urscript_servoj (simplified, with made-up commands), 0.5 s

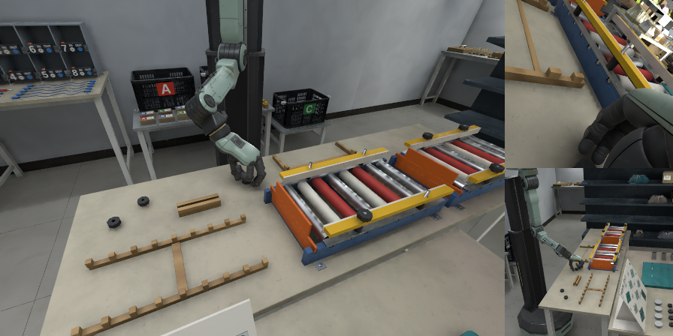R joints 11 -6 90 39 -78 -85, 436 66 21, 2 3 -100, 37 93 4, 41, tips 19 26 149, 31 86 149, 8 86 150, -14 48 79. Torso joints 832. Base. Camera 1017 82 487, -81 0 -59, -1 100 2
servoj([0.1935, -0.1022, 1.5684, 0.6853, -1.3690, -1.4904])
rq_move(164)
set_thumb([0.019, 0.026, 0.149])
set_index([0.031, 0.086, 0.149])
set_middle([0.008, 0.086, 0.150])
set_ring([-0.014, 0.048, 0.079])
set_torso([0.832])
set_base([0.000, 0.000, 0.0000])

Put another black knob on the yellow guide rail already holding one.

rq_move(196)
set_thumb([0.020, 0.034, 0.149])
set_index([0.031, 0.080, 0.149])
set_middle([0.008, 0.077, 0.150])
set_base([0.000, 0.000, 0.0001])
